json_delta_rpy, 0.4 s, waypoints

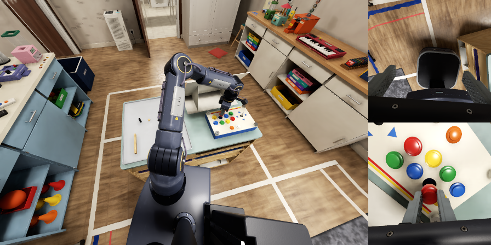R -212 -602 116, 0 0 -100, 31 95 0, 23. L 424 131 377, 0 0 -100, 0 -100 0, 110. Base. Head -83 57. Camera -21 -72 755, 7 -55 -83, -99 -12 0

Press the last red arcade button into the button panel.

{"right": {"position": {"x": 1.4, "y": -0.6, "z": -3.7}, "rotation": {"roll": -0.1, "pitch": 0.1, "yaw": 0.0}, "grip": 0.00}, "left": {"position": {"x": 0.1, "y": 0.1, "z": -0.1}}, "head": {"pan": 0.1, "tilt": 0.0}}
